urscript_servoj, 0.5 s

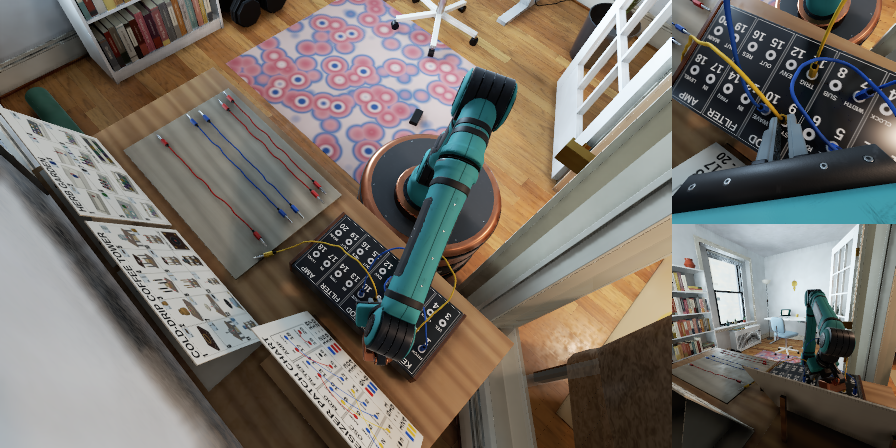R joints -14 16 94 -11 100 -20, 686 106 106, -42 -30 -86, -57 82 0, 11. Base. Camera 1005 149 1113, -39 -23 -89, -60 79 6
servoj([-0.2361, 0.2720, 1.6357, -0.1963, 1.7371, -0.3567])
rq_move(230)
set_base([0.000, 0.000, 0.0000])

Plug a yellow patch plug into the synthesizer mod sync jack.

servoj([-0.2360, 0.2842, 1.6624, -0.1956, 1.7010, -0.3493])
rq_move(255)
set_base([0.000, 0.000, 0.0002])
